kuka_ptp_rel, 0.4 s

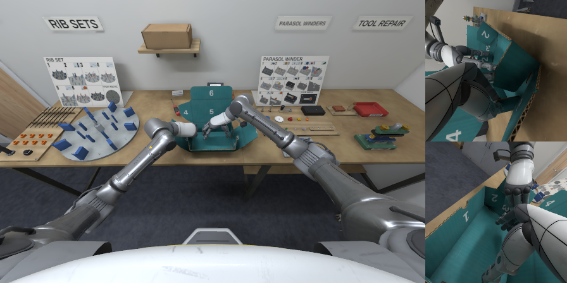R joints 45 26 -41 94 74 -75 -37, 620 -20 42, 1 2 -100, -3 100 2, 102, tips 9 -7 133, 25 113 135, 3 110 137, -11 113 132. L joints 21 29 -32 115 37 -57 -56, 645 114 53, 70 1 -72, -1 100 0, 0, tips 17 -40 134, 19 -53 135, 7 -48 68, -11 -47 60. Torso joints 694. Base. Head 0 52. Camera 132 1 621, 62 0 -79, 0 -100 0

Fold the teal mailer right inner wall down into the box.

R: PTP_REL {A1 1.26, A2 5.99, A3 7.71, A4 8.39, A5 6.77, A6 -5.70, A7 4.76}
R: GRIP(103.7)
R: SET_thumb({thumb_x 0.2, thumb_y -2.5, thumb_z -0.7})
R: SET_index({index_x 0.3, index_y -2.3, index_z 0.1})
R: SET_middle({middle_x 3.9, middle_y 1.5, middle_z -2.3})
R: SET_ring({ring_x -0.2, ring_y -2.1, ring_z 0.0})
L: PTP_REL {A1 -0.11, A2 -0.10, A3 -0.09, A4 -0.15, A5 -0.14, A6 0.17, A7 -0.11}
L: SET_index({index_x 0.5, index_y -1.5, index_z 0.9})
SET_torso({t1 2.0})
